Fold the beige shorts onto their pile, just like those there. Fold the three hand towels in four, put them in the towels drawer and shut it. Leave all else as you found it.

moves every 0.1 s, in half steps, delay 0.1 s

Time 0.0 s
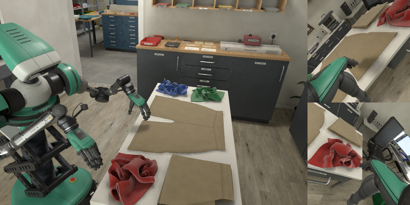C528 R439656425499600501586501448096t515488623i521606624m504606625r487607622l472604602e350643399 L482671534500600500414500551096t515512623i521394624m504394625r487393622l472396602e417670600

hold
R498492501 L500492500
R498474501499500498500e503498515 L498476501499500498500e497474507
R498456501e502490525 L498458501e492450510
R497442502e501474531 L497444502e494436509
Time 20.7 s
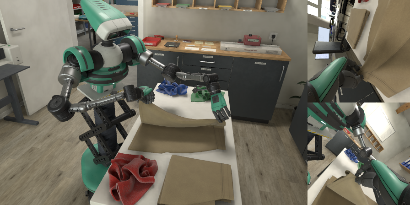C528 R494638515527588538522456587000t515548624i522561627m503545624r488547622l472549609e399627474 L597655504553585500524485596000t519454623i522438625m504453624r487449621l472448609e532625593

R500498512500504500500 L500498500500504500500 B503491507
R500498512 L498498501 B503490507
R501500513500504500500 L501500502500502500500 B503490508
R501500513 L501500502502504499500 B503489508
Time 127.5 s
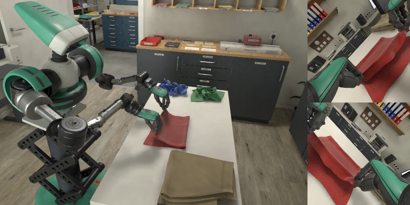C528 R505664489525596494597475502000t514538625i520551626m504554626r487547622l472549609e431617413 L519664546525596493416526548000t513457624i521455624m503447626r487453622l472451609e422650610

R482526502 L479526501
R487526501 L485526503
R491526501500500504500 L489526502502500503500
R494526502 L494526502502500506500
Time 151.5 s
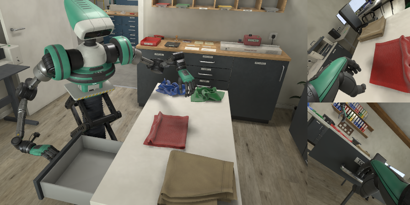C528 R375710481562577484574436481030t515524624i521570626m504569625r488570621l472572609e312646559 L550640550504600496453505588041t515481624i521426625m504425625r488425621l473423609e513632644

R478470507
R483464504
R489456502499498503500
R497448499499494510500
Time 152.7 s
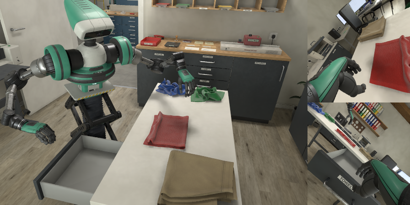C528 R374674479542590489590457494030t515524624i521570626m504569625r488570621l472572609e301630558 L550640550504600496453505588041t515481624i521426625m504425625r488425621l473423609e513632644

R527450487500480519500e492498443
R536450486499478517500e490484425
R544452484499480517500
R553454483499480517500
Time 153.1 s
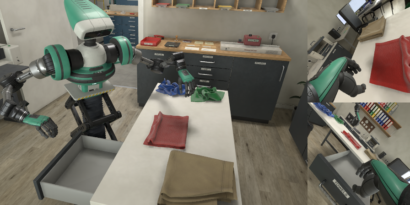C528 R380663477531595495595470508030t515524624i521570626m504569625r488570621l472572609e300627542 L550640550504600496453505588041t515481624i521426625m504425625r488425621l473423609e513632644

R562456482499480517500
R570458479499478517500
R576460477499478517500
R580462477499480517500
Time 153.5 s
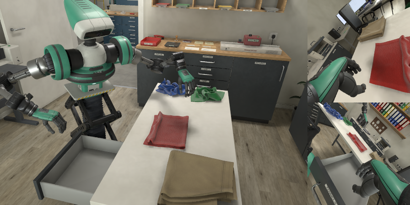C528 R393654472518598498596483524030t515524624i521570626m504569625r488570621l472572609e303615517 L550640550504600496453505588041t515481624i521426625m504425625r488425621l473423609e513632644

R583466478499480517500
R583470478500482514500
R575476480499484513500
R563482483499486510500
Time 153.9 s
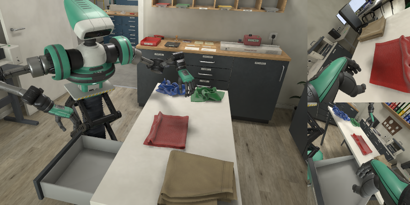C528 R410647467506600500593495537030t515524624i521570626m504569625r488570621l472572609e316595495 L550640550504600496453505588041t515481624i521426625m504425625r488425621l473423609e513632644

R547488489500490507500e554454458
R531492492499494506500
R517496496
hold
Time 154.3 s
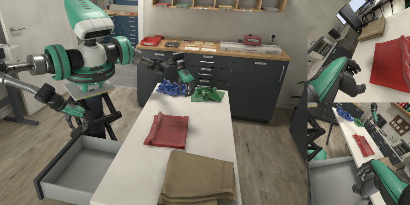C528 R419645465499600500590501543030t515524624i521570626m504569625r488570621l472572609e325587488 L550640550504600496453505588041t515481624i521426625m504425625r488425621l473423609e513632644

hold
hold
hold
hold
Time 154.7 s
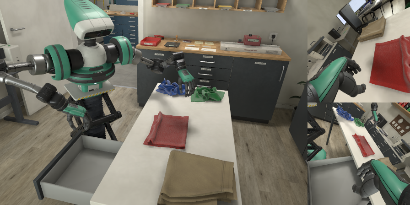C528 R420645465500600500590500543030t515524624i521570626m504569625r488570621l472572609e325587488 L550640550504600496453505588041t515481624i521426625m504425625r488425621l473423609e513632644

R499500498
hold
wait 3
R499498498501500497500
R497498495502502492500
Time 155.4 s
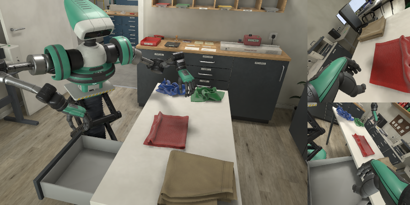C528 R419645465501600500590500543030t515524624i521570626m504569625r488570621l472572609e325588488 L550640550504600496453505588041t515481624i521426625m504425625r488425621l473423609e513632644

R495498489500504486500
R493498485500506481500e478516517
R493498481501508476500e474518522
R493498478499512469500e467526523
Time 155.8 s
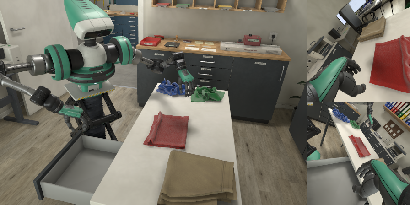C528 R419645462514599500591487539030t515524624i521570626m504569625r488570621l472572609e320591492 L550640550504600496453505588041t515481624i521426625m504425625r488425621l473423609e513632644

R494500473499516465500
R495500470498518461500
R497502466498522456500e468554535
R500504462496526453500e471570536 Le502506496
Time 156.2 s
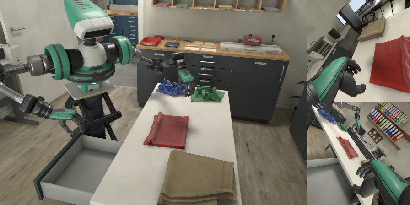C528 R419644455542591495588461527030t515524624i521570626m504569625r488570621l472572609e313600498 L550640550504600496453505588041t515481624i521426625m504425625r488425621l473423609e513632644

R506508461497530452500e477582538
R517508463496532450500
R523522469499536451500
R535528473502538456500e515608535
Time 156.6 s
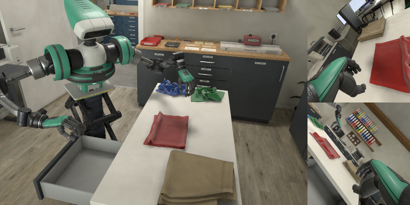C528 R423646446568570480573432508030t515524624i521570626m504569625r488570621l472572609e311619506 L550640550504600496453505588041t515481624i521426625m504425625r488425621l473423609e512632644

R555534482506538461500e533606529
R576540496510534467500e550606522
R602542518515528471500e570608519
R631538544518520479500e590602514
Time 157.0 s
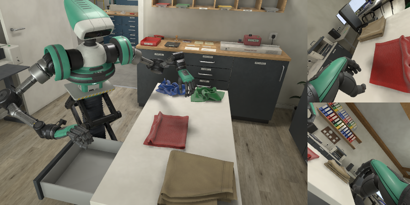C528 R439654445577554466553416486030t515524624i521570626m504569625r488570621l472572609e321642510 L550640550504600496453505588041t515481624i521426625m504425625r488425621l473423609e513632644

R657528575520510490500e608592509
R676516596519500500500e625578503
R672506587515496512500e633556493
R647510558507494529500e627530483
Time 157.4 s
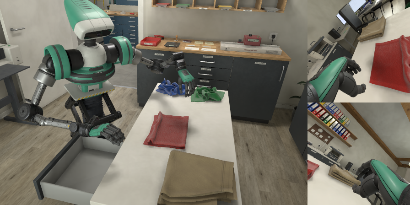C528 R475659462577558472552418474030t515524624i521570626m504569625r488570621l472572609e347658510 L550640550504600496453505588041t515481624i521426625m504425625r488425621l473423609e513632644

R608514523503492541500e611506476
R576518508499486546500e594490473
R561512513497474547500e586482471
R553504530493462545500e583476473
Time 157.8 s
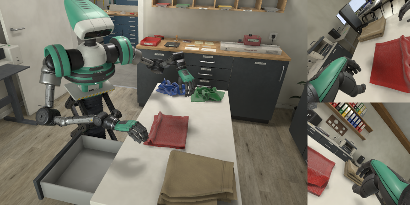C528 R494663467557579479577439482030t515524624i521570626m504569625r488570621l472572609e369657505 L550640550504600496453505588041t515481624i521426625m504425625r488425621l473423609e513632644

R549490550492452539500e579472475
R542478566490442533500e576466477
R535472577487436528500e572462480
R528468584484432522500e570456483
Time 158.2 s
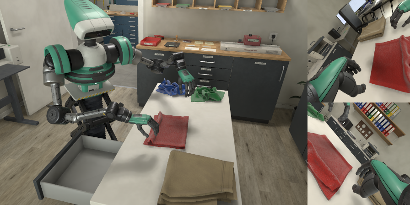C528 R503660481541591493589461522030t515524624i521570626m504569625r488570621l472572609e386650500 L550640550504600496453505588041t515481624i521426625m504425625r488425621l473423609e513632644

R518472584480430520500e565454487
R510476579478428517500e562454489
R503480572476432515500
R498484560476438515500
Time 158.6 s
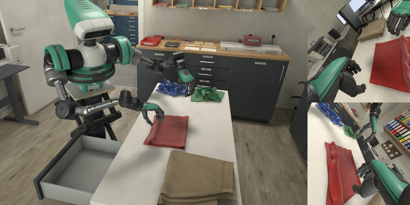C528 R506654499532595496569479570030t515524624i521570626m504569625r488570621l472572609e399640497 L550640550504600496453505588041t515481624i521426625m504425625r488425621l473423609e513632644

R494486549479444511500
R491486541482450509500
R489486531487460509500
R491488523490468506500
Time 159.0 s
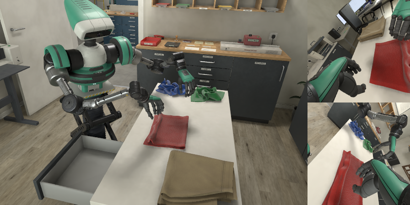C528 R504651508527596494539495592030t515524624i521570626m504569625r488570621l472572609e408633497 L550640550504600496453505588041t515481624i521426625m504425625r488425621l473423609e513632644

R494492516493476504500
R495496508495486503500
R498498504
hold
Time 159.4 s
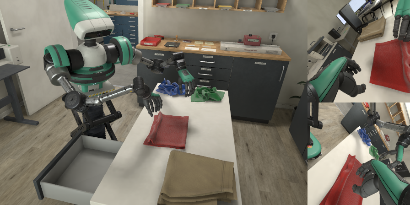C528 R503650510525597493528500596030t515524624i521570626m504569625r488570621l472572609e410630498 L550640550504600496453505588041t515481624i521426625m504425625r488425621l473423609e513632644

hold
R503498501t500499500l500501500 L498502494500502500500t500501500i500498500m500499500r500498500l500498500
R507498500t500494500i500506500m500506500r499506500l500506500 L497506485500506500500t500507500i500492500m500493500r500493500l500493500
R513500501t500488500i500511500m500512500r499512500l501509500 L498512471502514499500r500493500
R518504503501502502500i500511500m500511500l500511500 L497518459502520499500l500495500
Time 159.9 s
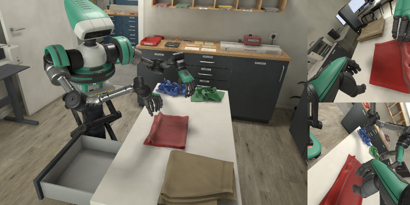C528 R504650511525597493528499596037t514521624i521573626m504573625r488573621l472576609e411629499 L550641547504600496456505590049t515485624i521421626m504421625r488421621l473419610e514632641

R525508505 L497526447502526499500
R527512509499502503500e518476505 L496532438502530499500
R526518507e514472500 L495536437502532499500
R526520507498502501500e516476502 L494538439502532499500
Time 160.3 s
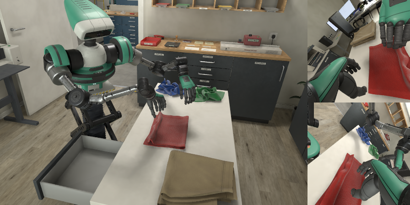C528 R509653512523597493529500596054t514513624i521582626m504582625r487582621l472584609e415625500 L550647536503600498475503597055t515488624i521418625m504418625r488418621l472415610e516635630

R524524508e515482505 L493540445502534499500
R522526508498502501500e515482505 L494540447502534499500
R520530509499502503500e514482507 L493542452502532499500
R516532511e513488509 L491544456502532499500
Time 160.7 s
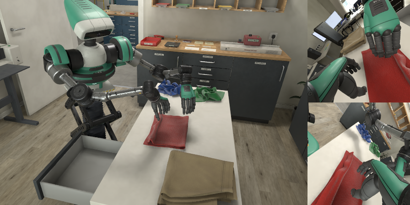C528 R514658513522597492530501595054t514513624i521582626m504582625r487582621l472584609e419621501 L548656524503600499500501600055t515488624i521418625m504418625r488418621l472415610e516637618

R515534512500502500500e511494510 L490546459499532498500
R515540512e509496511 L491546460499530498500
R510546512e509500511 L492548469497526499500
R507552507e508504509 L495550477498522501500
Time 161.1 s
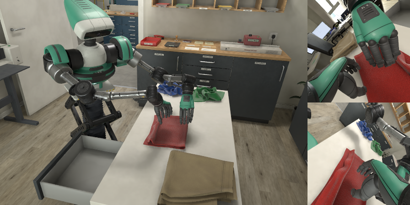C528 R518667516521597492531501595054t514513624i521582626m504582625r487582621l472584609e421620504 L546667515503600499523501597055t515488624i521418625m504418625r488418621l472415610e514639609

R503550505e505504508 L497548488500514500500
R501544502e504504507 L498544497
R500534500e503502505 L498534501
R498528501e503504505 L498528501
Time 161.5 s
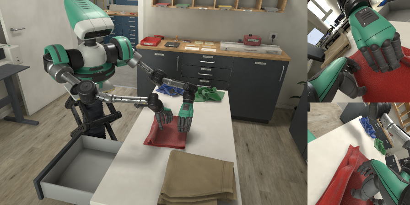C528 R518677517521597492531501595054t514513624i521582626m504582625r487582621l472584609e422620505 L546677513503600498531501595055t515488624i521418625m504418625r488418621l472415610e513641606

R500516500e502500503 L500518500
R500514500t501499500e503500501 L501514502
Ri500501500 L501514502500500500500
Lm500499501
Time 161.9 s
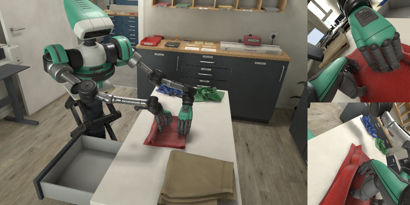C528 R518679517522597492531500595054t514512624i520580625m504582625r487582621l472584609e423620506 L546679513503600497531502595055t515488624i521419625m504419625r488418621l472415610e512641606

Ri501502500 Lr499500501
Ri501503500
Rt501503500i501498500m500497500r500497500l500497500 Lt500496500i500503500m500502500r500503500l500502500
Rt501505500i501495500m500495500r500495500l500495500 Lt500494500i500505500m500505500r500505500l500504500
Rm500495500l500495500 Lr500505500
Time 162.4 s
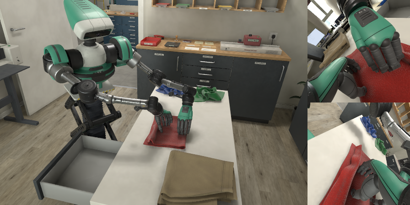C528 R518679517522597493531500595052t514513624i521580625m504579625r487579621l472581609e423620505 L546679513504600497531502595053t515488624i521420625m504420625r487420622l473418610e512641607

Rt501505500m500495500r500495500l500495500 Li500505500m500505500r500505500l500503500
Rt501505500i500496500m500495500r500495500l500495500 Lt501495500i500505500m500505500r500505500l500503500
Ri500495501m500495500r500495500l500495500 Li500505500m500505500r500505500l500504500
Rt501505500m500494500r500495500l500495500 Li500505500m500505500r500505500
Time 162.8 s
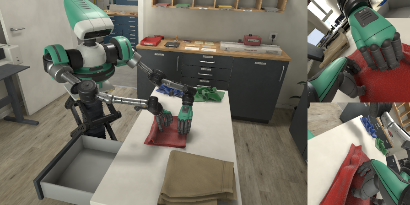C528 R519679518522597493531500595044t514517624i520578625m504573626r487573621l472575609e423620506 L546679513504600497531502595045t514485624i521425625m504426625r487426622l472422610e512641607

Rm500494500r500495500l500495500 Lt501495500i500505500m500505500r500505500l500503500
Rt501505500i501494500m500494500r500496500l500495500 Li500505500m500505500r500506500l500504500
Rt500505500i501493500m500494500r500496500l500495500 Lt501495500i500505500m500505500r500506500
Rt500505500m500494500r500496500l500495500 Lt501495500i500505500m500505500r500506500l500504500
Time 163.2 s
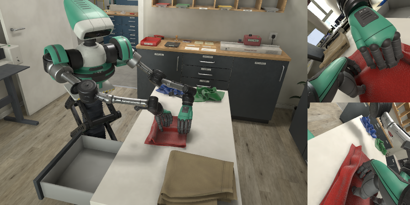C528 R519679518522597493531500595035t514521624i521576626m504566626r487567621l472569609e423620505 L546679513504600497531502595037t515483624i521430625m504432625r487433622l472427610e512641606

R498512494t501505500i500499500m500494500r500496500l500495500 Lt500495500i500505500m500505500r500506500l500504500
Rt501506500m500494500r500496500l500494500 Lt500495500i500506500m500505500r500506500l500505500
Rt501506500m500494500r500496500l501494500 Lt500495500i500506500m500505500r500506500l500505500
Rt501506500m500493499r500495500l501494500 Lt501494500i500506500m500505500r500506500l500505500
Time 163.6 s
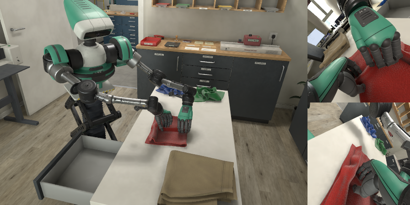C528 R518679517522597493531500595027t514526625i520575626m504560627r487562621l472561609e422620505 L546679513504600497531502595028t514480624i521436626m504437625r487440622l472432610e512641606

Rt501506500m500492499r500495500l500494500 Lt501494500i500506500m500505500r500506499l500506500
Rt501506500m500492499r500495500l500495500 Lt501494500i500506500m500505500r500506499l500506500
Rt501507500i501500500m501492499r500495500l500495500 Lt501493500i500507500m500505500r500506500l500506500
Rt501507499m501497498r500495500l500494500 Lt501492500i500508499m500506500r500505500l500506500
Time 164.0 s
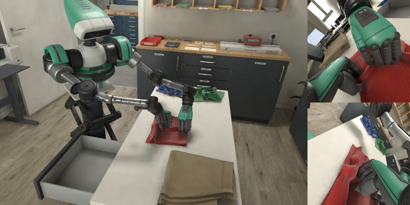C528 R518679517522597492531500595020t514530625i520574625m503556628r487556621l472555609e422620505 L546679512504600497531502595020t515476625i521441626m504443626r487447622l472440610e512641606

Rt501508499r500495500l500494500 Lt500492500i500509499m500506500r500505500l500506500
Rt501509499r501495500 Lt500497499i500503499m500506499r500504500l501506500
Rr501495500 Lm500507499l501506500
Rt502504499i501499500r500502500l500503500 Lt500492499i500505499m500502499l500506499
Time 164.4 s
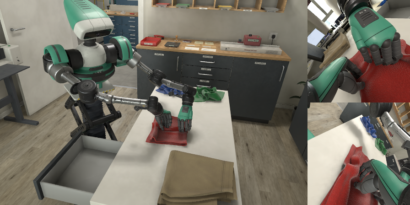C528 R518679517522597492531500595016t513535625i520574625m504558627r488551622l472549609e422620505 L546679512504600497531502595014t515475625i520445626m504448626r487452622l472447610e512641606

Rt503515495i501492499m500492497r500507499l500511500 Lt501480496i500511497m501503498
Rt504527489i500486497m501489495 Lt502469490i499517493m501506496
Rt505533484i500483496m501487494r500504500 Lt503463485i498520491m501509495
Rm501486494
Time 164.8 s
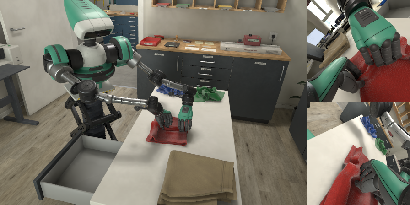C528 R519679517522597492531501595006t514541623i521567624m504558627r487557621l472559609e422620505 L546679513504600497531502595006t516469624i521449626m505449625r487452622l472451609e512641607

Re503494501
Rl500499500 Lt503465485i497520491m500510496
Rt505528486r500499500
Ri500490497 L501512502t503464485
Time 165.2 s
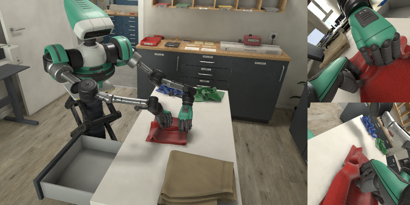C528 R519679517522597492531501595005t514542623i521566624m504558627r487557622l472559609e423619505 L546679513504600497531502595005t516469625i521450626m504450625r487452622l472451609e512641606

Li497520491m500511495
Ri500489497
Lt504463484i497521490
Lt504461484m503511495
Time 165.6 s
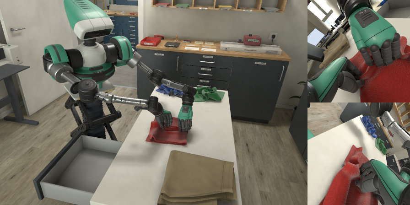C528 R519679517522597492531501595005t514542623i521565624m504558627r487557622l472559609e423619505 L546679513504600497532502595004t516469625i522450626m502451626r487452622l472451609e512641606

hold
R500508496
Lt504461483
Rm501485493
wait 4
R498508497
L503512501
hold
Lm503511494
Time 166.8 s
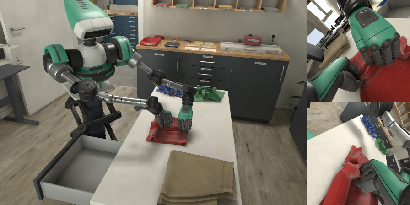C528 R519679517522597492531501595005t514542623i521565624m504558627r487557622l472559609e423619505 L546679512504600497532502595004t516469625i522450626m502451626r487452622l472451609e512641606

hold
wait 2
L501512502
R500502496 L501506502
R498496497 L501500502
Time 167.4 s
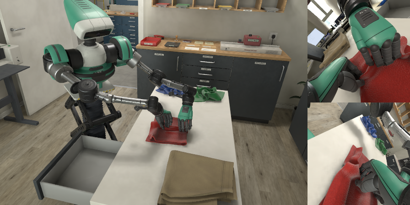C528 R519679517522597492531501595005t514542623i521565624m504558627r487557622l472559609e423619505 L546679512504600497531502595004t516469625i522450626m503451626r487452622l472451609e512641606

R498484497t505528486 L501488502
R497468499 L501472502
R497456499m501484493e497476485 L498458501500498500500
R496450500500498500500e496468483 L497450502
